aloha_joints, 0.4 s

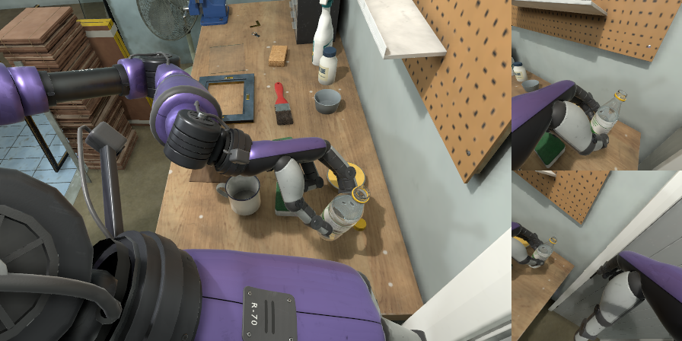R joints 106 25 -74 103 68 -99 73, 761 -76 301, 0 0 -100, 100 0 0, 168, tips 26 -18 216, 37 182 218, 7 183 219, -22 184 213, -49 181 180. L joints 68 40 -62 118 24 -88 125, 871 202 130, 51 -48 -71, -69 -72 -1, 53, tips 25 -41 217, 41 -119 219, 11 -120 219, -18 -74 98, -39 -73 89. Torso joints 398. Camera 747 -154 724, -6 63 -78, 100 1 -7
[1.194, 0.706, -1.080, 2.067, 0.413, -1.535, 2.176, 0.31, 0.025, -0.041, 0.217, 0.041, -0.119, 0.219, 0.011, -0.120, 0.219, -0.018, -0.074, 0.098, -0.039, -0.073, 0.089, 1.853, 0.429, -1.294, 1.795, 1.186, -1.730, 1.277, 1.00, 0.026, -0.018, 0.216, 0.037, 0.182, 0.218, 0.007, 0.183, 0.219, -0.022, 0.184, 0.213, -0.049, 0.181, 0.180, 0.398]

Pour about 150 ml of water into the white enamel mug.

[1.241, 0.922, -1.031, 2.143, 0.715, -1.441, 1.877, 0.23, 0.028, -0.073, 0.209, 0.039, -0.104, 0.215, 0.011, -0.104, 0.214, -0.018, -0.075, 0.098, -0.038, -0.073, 0.089, 1.854, 0.429, -1.295, 1.797, 1.185, -1.731, 1.279, 1.00, 0.026, -0.018, 0.216, 0.037, 0.182, 0.218, 0.007, 0.183, 0.219, -0.022, 0.184, 0.213, -0.049, 0.181, 0.180, 0.398]
